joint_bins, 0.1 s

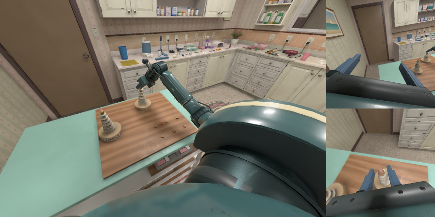R joints 39 38 -8 90 -136 76 -3, 631 -371 1036, 73 13 -67, 18 -98 0, 36. L joints -3 58 69 136 -84 72 -14, 338 367 1315, 93 -35 -7, -35 -86 -38, 110. Torso joints 424. Base. Head -43 40. Camera 91 -58 1361, 56 -52 -64, -68 -73 0

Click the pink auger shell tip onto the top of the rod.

127 129 129 129 129 129 128 82 128 128 128 128 128 128 128 255 128 128 128 128 128 128
